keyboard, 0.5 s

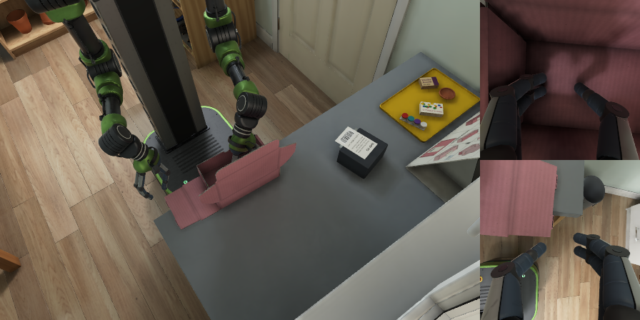R -381 1082 546, 6 88 -47, -73 -28 -63, 42, tips 0 -30 145, 12 29 147, -12 29 147. L -62 1103 631, 20 94 -27, -86 4 -50, 42, tips 0 31 146, 12 -29 146, -12 -28 146. Base. Camera 1845, -8 86 51, 100 9 0

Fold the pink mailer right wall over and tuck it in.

R> d4 f26 s1 k5 q11 x1 L> z2 middle 0 -1 -1
